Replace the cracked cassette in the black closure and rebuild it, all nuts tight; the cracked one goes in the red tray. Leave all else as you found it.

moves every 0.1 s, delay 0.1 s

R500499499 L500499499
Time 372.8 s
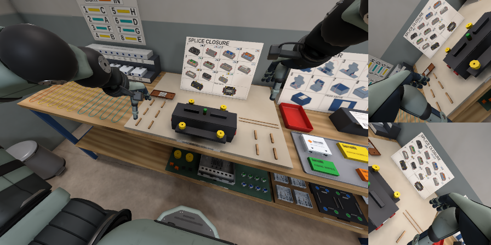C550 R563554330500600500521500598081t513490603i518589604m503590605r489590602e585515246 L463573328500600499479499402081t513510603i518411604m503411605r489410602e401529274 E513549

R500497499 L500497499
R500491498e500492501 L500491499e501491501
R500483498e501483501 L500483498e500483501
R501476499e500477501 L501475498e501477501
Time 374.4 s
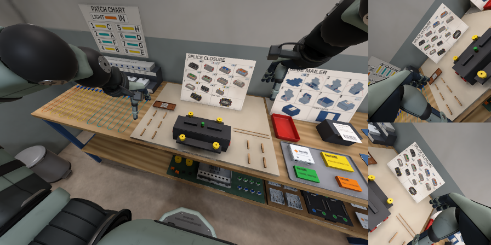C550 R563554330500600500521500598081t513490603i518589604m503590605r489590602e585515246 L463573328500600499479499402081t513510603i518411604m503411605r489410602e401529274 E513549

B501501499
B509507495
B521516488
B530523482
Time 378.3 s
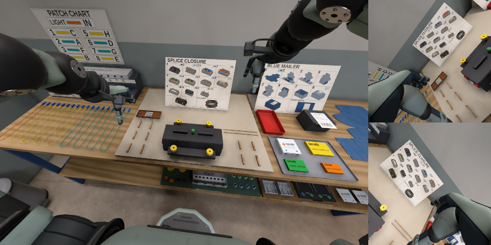C550 R550554337500600500509500600061t513489603i513589604m505536562r491533556e582514256 L451573322500600499491499400081t513510603i518411604m503412605r489410602e396529262 E506549

Li496500500m501547477r501544490
Li496500500m502542464r502553464
Lm503523467r502536457
Lr501512466
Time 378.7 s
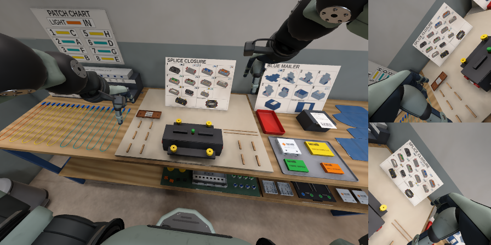C550 R550554337500600500509500600061t513489603i513589604m505536562r491533556e582514256 L451573322500600499491499400062t513510603i514411604m505460577r491462580e396529262 E506549

hold
Lm500501495r500500494
R500501499500499500500t500502501i500494502 L501500499500501500500t500499501i500502501r500500498
R498507501500496500500t500505501i500491501 L506504503500504500500t500495501i500505501
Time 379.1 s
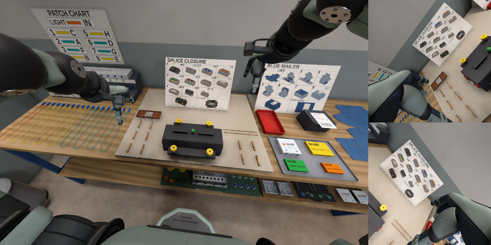C550 R550554337500600500508500600060t513490603i513588604m505536562r491533556e582515256 L451573323500600499490499400060t513510603i513413604m505464563r491467556e396529262 E506549

R495515504500491500500t500508501i500488501 L512510509500509500500t500492501i500508501
R492527508500484500500t500510501i500489500 L521518518500516500500t500489501i500510500
R489537512500478500500t500510501i500490500 L528525524500522500500t500490501i500510500
R487544514500474501500t500507499i500495500 L532529527501526500500t500493499i500510500
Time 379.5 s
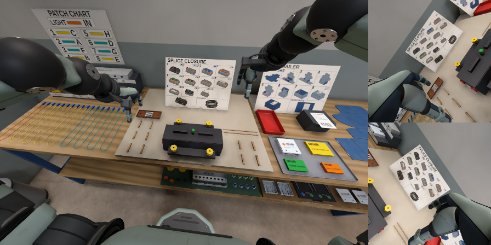C550 R547562340501600500492500600044t513499606i513574605m505536562r491533556e586517259 L457579328500600499474499404044t513501606i513423605m505464562r491466556e397530266 E506549

R486546514500473501500t500506499i500496500 L533530528501527500500t500494499i500505500
R486546513500472501500t500507499 L533530528501527499500t500493499i500504500
R485546513500472500500t500511500i501485498m500500499r500500499 L533530528501527499500t500488500i500514499m500500499r500500499
R485546513500473500500t500499500i500499500m500501500r500501500 L533530528501528499500t500501500i500501500m500499500r501500500
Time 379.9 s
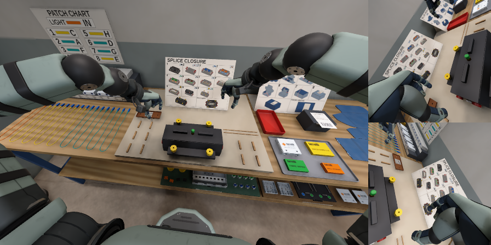C550 R541582346500600500454500589032t513508605i513569605m505536562r491533556e592527266 L471591340500600499439499420032t513492605i513431605m505464562r491466556e401535278 E506549

R485546514501473501500t500499500e500528528 L533530528501528500500t500501500
R486545514501473501500t500499500m500500501e496529529 L533530528501527500500t500501500i500495500m500500501
R487545513500474501500e490528530 L533530527500526499500t500499500i500498500
R489542510500478500500r500499500e488525526 L528530522500522499500r499500500
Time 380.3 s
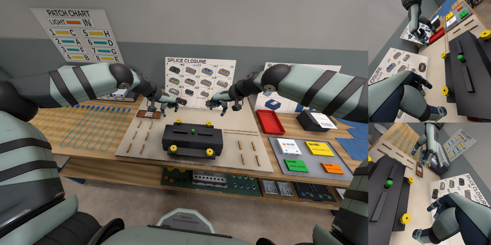C550 R535601352500600500423500564031t513509605i513568605m505537563r491534556e592537277 L484604352499600500413499450030t513490605i513432605m505463563r492466556e412541292 E506549

R491537507500483500500 L520528516501517500500
R494526503501490500500 L511522508501510500500
R497515499 L505514502501505499500
R499506498 L501506499
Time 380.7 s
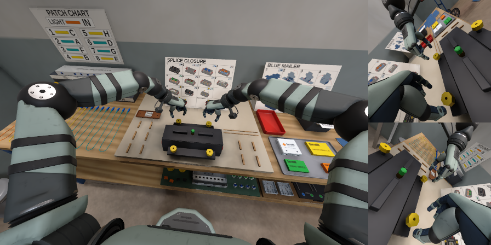C550 R531615354500600500411500546030t513510605i513568605m505536563r491533556e588546285 L492615358500600500405500470030t513490605i513432605m505463563r491467555e423547301 E506549

R500501498500500500500
hold
hold
hold
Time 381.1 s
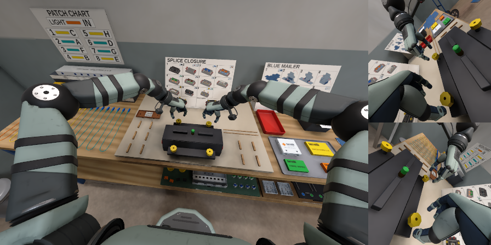C550 R531616355500600500411500546030t513510605i513568605m505536563r491533556e588547286 L492616359500600500404500471030t513490605i513432605m505463563r491467555e424548302 E506549

hold
hold
R500498498 L499498498
hold
L500499498
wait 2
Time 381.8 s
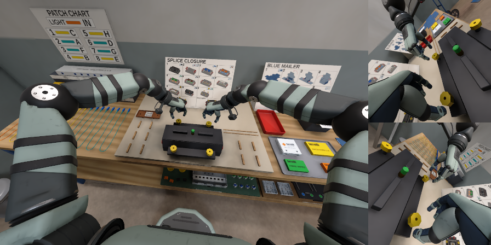C550 R531616354500600500411500546030t513510605i513568605m505536563r491533556e588547286 L492616358500600500404500471030t513490605i513432605m505463563r491467555e423548302 E506549

R499504498t500503500i500497500 L500502498t500497500i500503500
R498508497500501500500t500505500i500495500 L499506497t500495500i500505500
R498512496i500495500 L498510496
R499513497t500505499i500495499 L499511495t500499500i500501500
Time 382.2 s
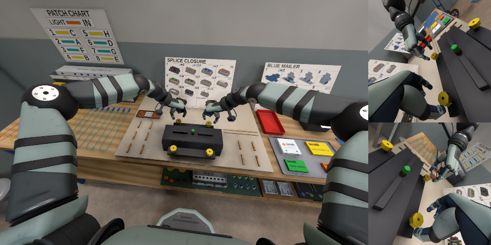C550 R531618354500600500412500547025t513513605i513565605m505536563r491533556e588547286 L491618358500600500404500471025t513487605i513435605m505463563r491467555e423549302 E506549

R500512498t501520496i502481496m500500498r500501498 L499512496500501500500t500488498i501512498m500500498r500500499
R500509499t500501500i500499500m500500499r500501500 L499511498t500499500i500501500m500500499r501500500
L500508499t500494499i500506499e501509504
Rt499495501i499507501m500500501r500500501 L500506499t499503501i499495501m500500501
